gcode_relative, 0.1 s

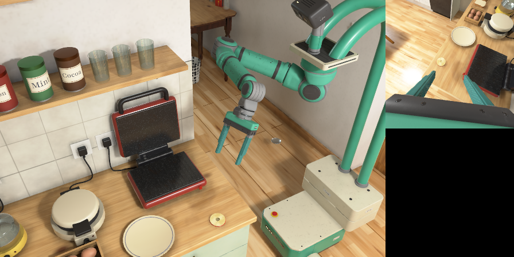R 568 107 228, 48 17 -86, 34 -94 0, 90. Camera 1156 1009 1225, -34 -70 -62, -89 45 -3

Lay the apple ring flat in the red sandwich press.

G91 G1 X12.4 Y12.5 Z-15.4 A-0.2 B-0.7 C0.2 S90.0
